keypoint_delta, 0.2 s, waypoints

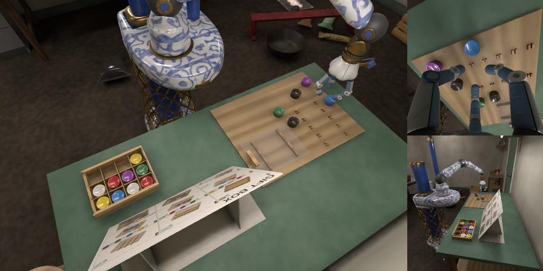R 456 643 588, -1 100 0, -37 0 -93, 44, tips 0 -30 147, 26 15 146, -26 15 147. Base. Camera 1511, 0 85 52, 100 0 0

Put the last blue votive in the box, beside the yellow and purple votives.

R539506515500500494504500502t500500500i500499499m500500500 B500500500
